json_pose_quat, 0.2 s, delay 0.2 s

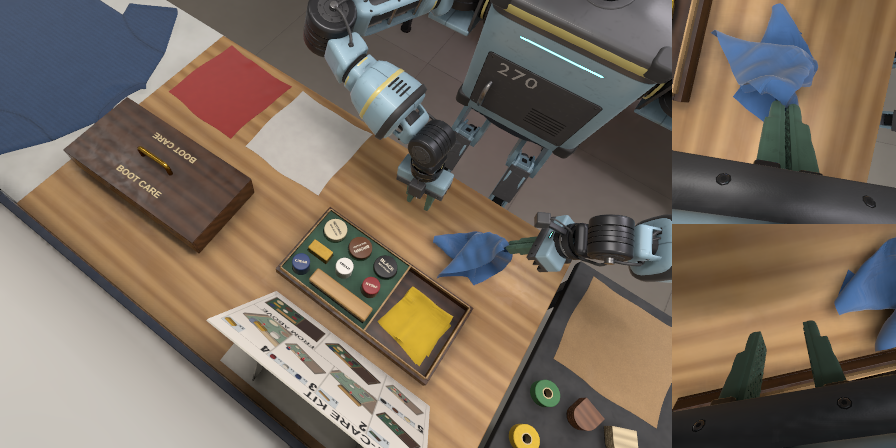R 401 -88 100, -1 14 -99, -1 99 14, 35. L 397 143 132, 0 -47 -88, -100 2 -2, 2. Base. Camera 926 -31 969, -37 -19 -91, -56 82 6
{"right": {"position": [0.401, -0.088, 0.100], "rotation": [0.002, 0.005, -0.998, -0.069], "gripper": 0.035}, "left": {"position": [0.397, 0.143, 0.132], "rotation": [0.166, 0.678, -0.695, 0.173], "gripper": 0.002}, "base": [0.000, 0.000, 0.000]}

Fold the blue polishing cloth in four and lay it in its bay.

{"left": {"position": [0.396, 0.141, 0.137], "rotation": [0.165, 0.677, -0.696, 0.173], "gripper": 0.005}}
